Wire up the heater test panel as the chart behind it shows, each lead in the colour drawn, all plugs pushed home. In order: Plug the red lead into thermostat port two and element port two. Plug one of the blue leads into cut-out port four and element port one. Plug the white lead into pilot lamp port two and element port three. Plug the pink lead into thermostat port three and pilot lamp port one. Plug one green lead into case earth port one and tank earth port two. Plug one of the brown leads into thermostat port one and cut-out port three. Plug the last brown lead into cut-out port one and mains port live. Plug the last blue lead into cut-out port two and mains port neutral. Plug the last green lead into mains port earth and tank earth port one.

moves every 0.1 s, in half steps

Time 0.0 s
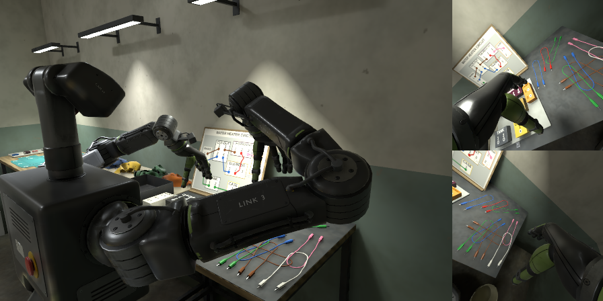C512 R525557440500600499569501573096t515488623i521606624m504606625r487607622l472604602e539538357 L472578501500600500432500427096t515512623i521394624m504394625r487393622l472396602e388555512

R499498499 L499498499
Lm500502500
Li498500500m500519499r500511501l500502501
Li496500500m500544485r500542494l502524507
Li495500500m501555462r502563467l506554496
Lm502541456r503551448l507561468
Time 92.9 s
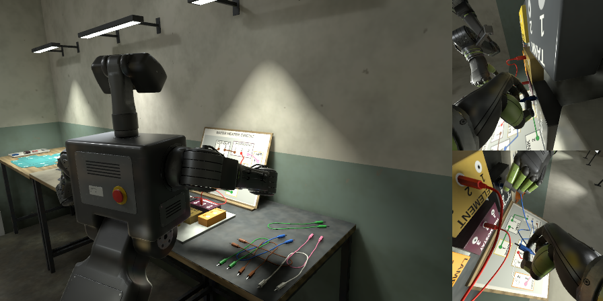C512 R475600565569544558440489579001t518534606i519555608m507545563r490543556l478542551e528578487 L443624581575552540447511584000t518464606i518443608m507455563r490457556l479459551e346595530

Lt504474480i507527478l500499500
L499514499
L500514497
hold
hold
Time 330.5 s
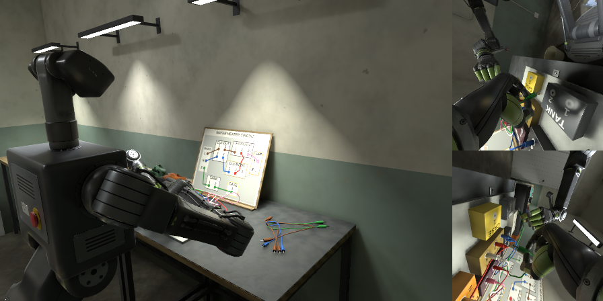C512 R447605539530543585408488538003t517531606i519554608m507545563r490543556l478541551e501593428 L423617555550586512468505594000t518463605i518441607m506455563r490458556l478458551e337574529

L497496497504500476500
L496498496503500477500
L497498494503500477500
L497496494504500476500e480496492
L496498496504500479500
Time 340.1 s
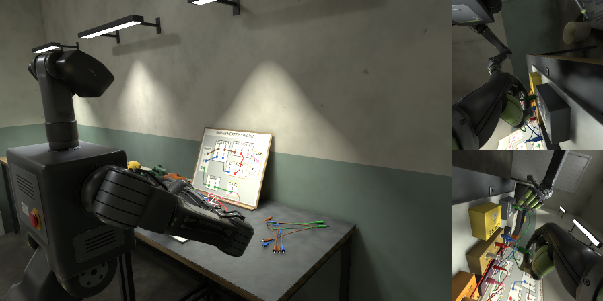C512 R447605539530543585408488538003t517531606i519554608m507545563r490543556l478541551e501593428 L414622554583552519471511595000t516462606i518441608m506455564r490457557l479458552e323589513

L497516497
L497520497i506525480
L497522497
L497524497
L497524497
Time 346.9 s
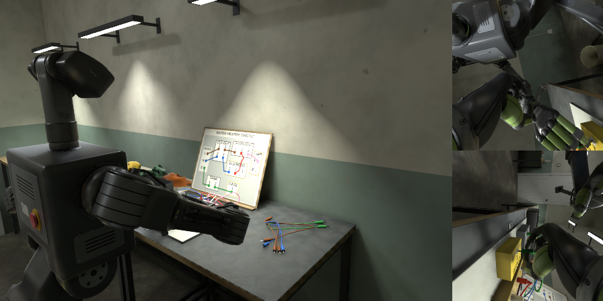C512 R431623534510561579403488522002t515533607i520555609m507545563r490543556l478542551e499589434 L417599510589544490506512599011t517472606i517434608m506456574r490459566l479461559e315590503

hold
hold
hold
R500500500t503510493i502484488
R500502500t503513492i502482486
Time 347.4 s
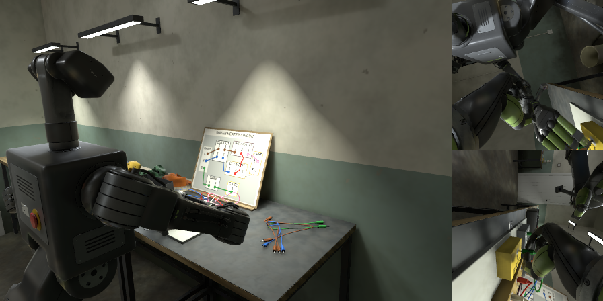C512 R431623534510561579403488522002t516533607i520555609m507545563r490543556l478542551e499589434 L417599510589544490506512599011t517472606i517434608m506456574r490459566l479461559e315590503

R500504500i503482486
R500506500
R499510499
R499510499
R499504499500500500500
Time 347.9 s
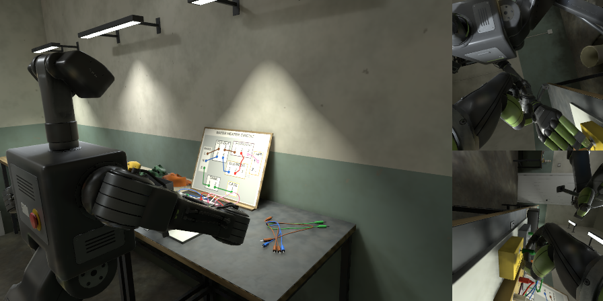C512 R431625534510561579403488522002t516533607i519554609m507545563r490543556l478542551e499590434 L417599510589544490506512599011t517472606i517434608m506456574r490459566l479461559e315590503

hold
hold
hold
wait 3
R497502497t504520486i506477479
R499502496t504523483i507475476
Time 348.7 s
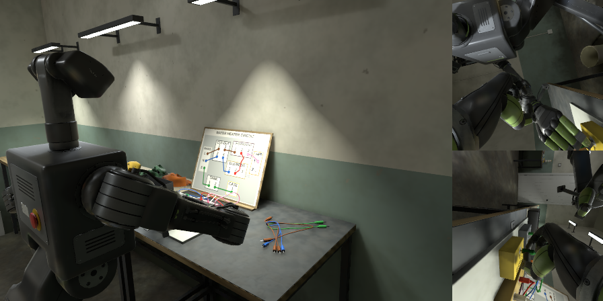C512 R431625534511561579403488522002t517533607i519554609m507545563r490543556l478542551e499590434 L417599510589544490506512599011t517472606i517434608m506456574r490459566l479461559e315590503

R500502494t504524483i507474475
R501502493
R500506494
R500512494
R500516494
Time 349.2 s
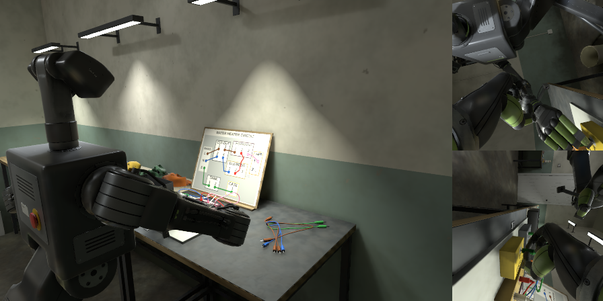C512 R432625534510560579403488522001t517534607i519555609m507545563r490543556l478542551e500590433 L417599510589544490506512599011t517472606i517434608m506456574r490459566l479461559e315590503

R500520494 L500498497
R500524494
R500524494
hold
R500518492t505523482i507474476
R499518493
hold
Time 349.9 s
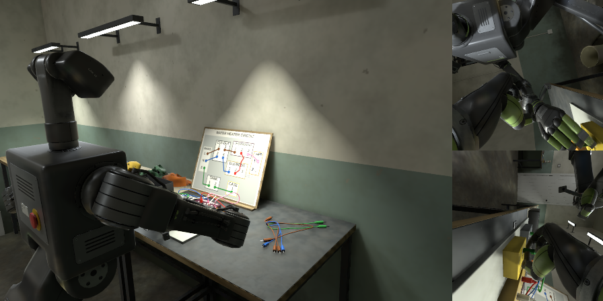C512 R432626534510560579403488522000t516535606i518556609m507545563r490543556l478542551e499591433 L417599510589544490506512599011t517472606i517434608m506456574r490459566l479461559e315590503

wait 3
R499518496
R500516497
R501510496
R501502496t504519488i505478483
R500500497t501507496i502491495
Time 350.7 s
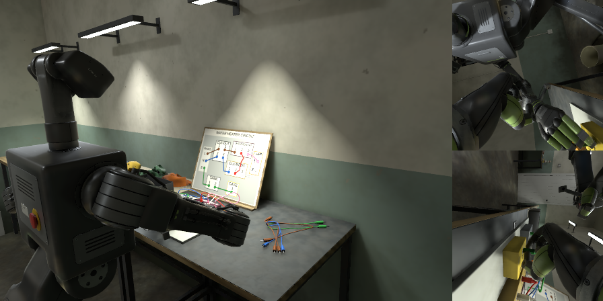C512 R432626534510561579403488522000t516535606i518556610m507545563r490543556l478542551e500590433 L417599510589543490506512599011t517472606i517434608m506456574r490459566l479461559e315590503

Rt500499500i500501500
Rt500497500i500503500
Rt500494500i499506500
Rt500489501i498512499m500499505r500498503l501498502
Rt501494500i499509498m500499506r500499503l500499503
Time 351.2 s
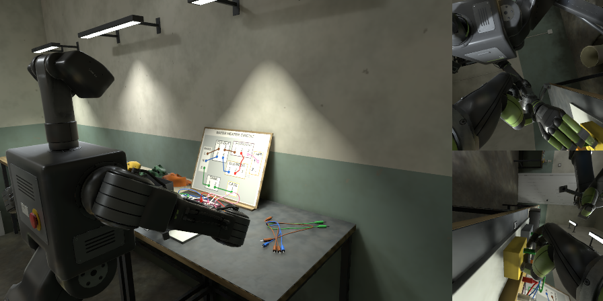C512 R432627534510561579403488522010t516529607i518562609m507545564r490543557l478542551e499590433 L417599510589544490506512599011t517472606i517434608m506456574r490459566l479461559e315590503

Rt501499500i499504499m500500506r500498506l500499504
Rm500500506r500499503l500499503
Ri500499500m500500505l501498504
Rm500499504r500500502
Rr500500503l501499503
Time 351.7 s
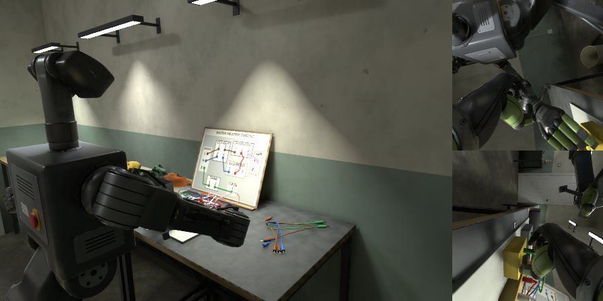C512 R432627534510561579403488522013t517527607i517566608m507544573r490541562l478539557e499590433 L417599510589544490506512599011t517472606i517434608m506456574r490459566l479461559e315590503

R500496494r500500502
R500486486m499500501r500500502
R498470476 L499496499
R503448472496504499500t501500500 L490488507501498501500
R511428472492508500500r500499501 L483478517501496501500
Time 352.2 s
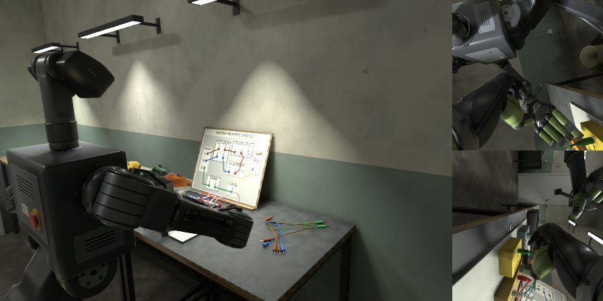C512 R432621530511562578403489523012t517528607i517566608m506543574r490541565l479539559e502590431 L416598511589544490505512599011t517472606i517434608m506456574r490459566l479461559e314589503

R522410480486514500500 L486468517503494503500
R535402487482520499500 L499466510503492506500
R552408487479522502500 L537478488503488508500e500472523
R569422484477524503500 L572494470503484511500e510462541
R583448481480524503500 L585500471503480514500e527464552
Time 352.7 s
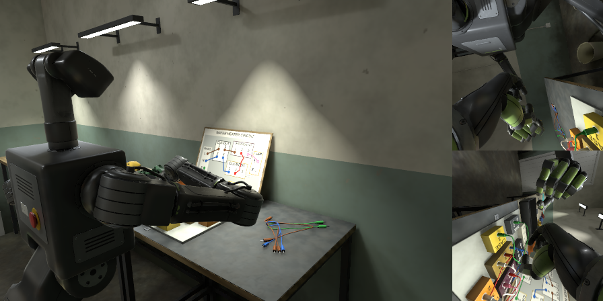C512 R445598525524574562409494542012t518528607i517566608m506543574r490540566l479539559e509574432 L422593511587550500495509599011t517472606i517434608m506456574r490459566l479461559e315582508

R592474478480522503500 L583496484503476514500e544494549
R597488475480522506500 L586492489502474516500e570532543
R600494475482522507500 L589492489500474517500e591542544
R604496476483522506500 L593492491500472517500e604534546
R606498475480522506500 L593494491500472517500e612530543
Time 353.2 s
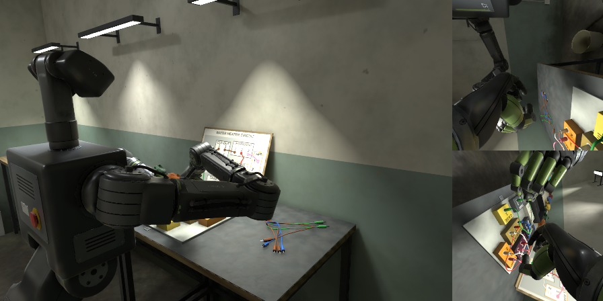C512 R472595519531585542421499561012t518528607i517566608m506543574r490540566l479539559e518567422 L445593510575563521469506595011t517472606i517434608m506456574r490459566l479461559e335587522

R604496474482522507500 L592492489500472517500
R604496474483522509500 L592492489499472518500
R604496474483522509500 L588492491497472517500
R604498474482524510500 L581492492497474514500
R603500475483524511500 L561494492497480511500
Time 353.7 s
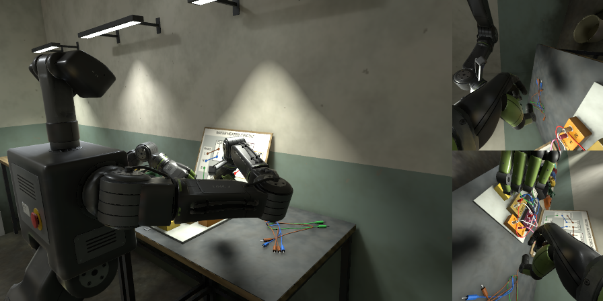C512 R502595512530594519435505576012t518528607i517566608m506543574r490540566l479539559e523563414 L469592510556574536445501584011t517472606i517434608m506456574r490459566l479461559e368591529

R603506475485524513500 L541496493499486507500
R596526476485526513500 L521496496
R587548479483528514500 L506496497500498500500
R572570484483528514500
R555584487486528514500e492522514 L499498499
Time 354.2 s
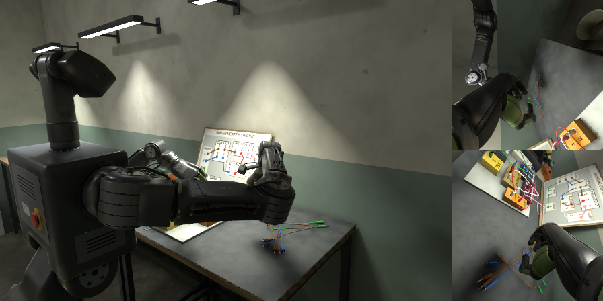C512 R526603507520598499453510588012t518528607i517566608m506543574r490540566l479539559e523565413 L474592509551577539440500580011t517472606i517434608m506456574r490459566l479461559e376591529

R541592490486526514500e487524516
R534590491489524514500
R524572493493518510500
R516548496496512507500
R506522497497506503500
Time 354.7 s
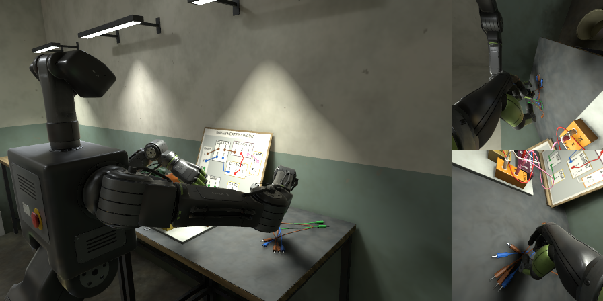C512 R536627504505599485471515595012t518528607i517566608m506543574r490540566l479539559e519572417 L475592509551577539440500580011t517472606i517434608m506456574r490459566l479461559e376591529

R500506497
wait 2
R499498499
hold
R497498500 L497498500
hold
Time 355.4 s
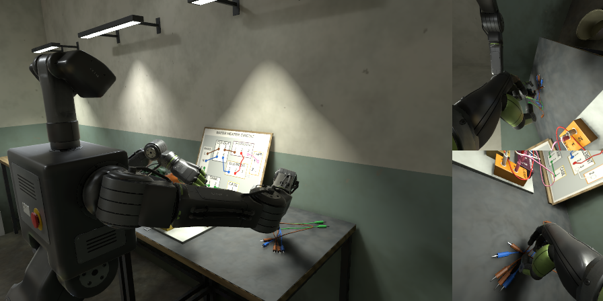C512 R536629504505599485472516595012t518528607i517566608m506543574r490540566l479539559e519572417 L474592509551576539440500580011t517472606i517434608m506456574r490459566l479461559e376591529

L497498500
hold
hold
R494516500
R493534501
R492544503
